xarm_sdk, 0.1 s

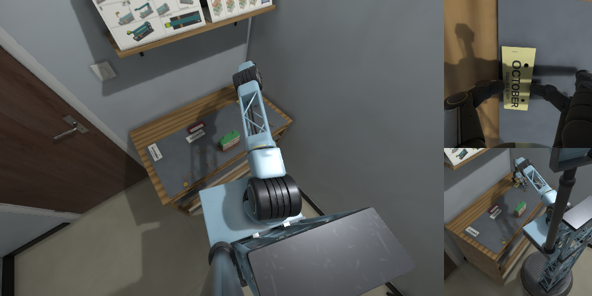R 924 -290 829, 0 0 -100, -93 -36 0, 46, tips 0 -37 161, 30 115 165, 0 32 160, -30 117 164. Base. Camera 5 184 1736, 48 -14 -87, -28 -96 0
arm.set_servo_cartesian([923.8, -290.5, 829.1, 179.9, 0.2, -68.7])
arm.set_gripper_position(255)
arm.move_thumb(0.0, -37.5, 161.3)
arm.move_index(30.3, 115.5, 164.6)
arm.move_middle(0.0, 31.6, 159.8)
arm.move_ring(-30.3, 116.7, 163.6)
base.move(0.0, 0.0, 0.0)

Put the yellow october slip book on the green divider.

arm.set_servo_cartesian([917.2, -285.4, 871.8, 180.3, -0.2, -65.2])
arm.set_gripper_position(175)
arm.move_thumb(0.0, -33.3, 158.9)
arm.move_index(30.3, 107.5, 169.6)
arm.move_middle(0.0, 25.6, 158.8)
arm.move_ring(-30.3, 108.7, 169.6)
base.move(0.1, 0.0, 0.0)
